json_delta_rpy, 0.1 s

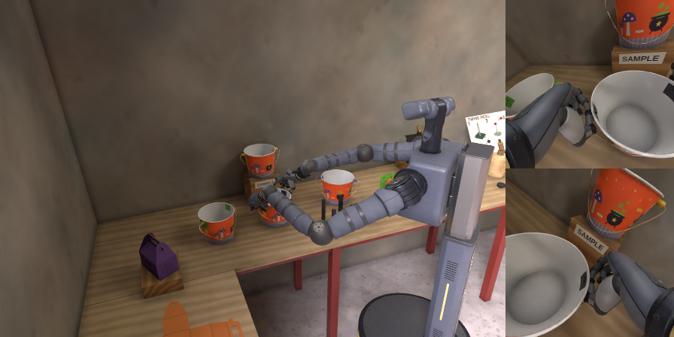R 685 100 121, 17 18 -97, 94 -33 10, 0, tips 14 36 105, 19 57 108, 7 44 68, -10 41 60, -21 40 54. L 703 284 122, 11 -39 -91, -99 -5 -10, 0, tips 15 -35 106, 19 -57 108, 7 -44 68, -10 -40 60, -21 -40 55. Base. Camera -274 1449 1063, 59 -68 -43, -78 -63 -7

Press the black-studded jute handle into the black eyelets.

{"right": {"position": {"x": 0.2, "y": 0.5, "z": 0.1}, "rotation": {"roll": 0.0, "pitch": -0.1, "yaw": -0.3}, "middle": {"middle_x": 0.0, "middle_y": 0.0, "middle_z": -1.4}, "ring": {"ring_x": 0.0, "ring_y": 0.5, "ring_z": -1.3}}, "left": {"position": {"x": -0.2, "y": -0.7, "z": -0.2}, "rotation": {"roll": -0.1, "pitch": 0.0, "yaw": 0.3}, "middle": {"middle_x": 0.0, "middle_y": 0.0, "middle_z": -1.4}, "ring": {"ring_x": 0.0, "ring_y": -0.5, "ring_z": -1.3}}}
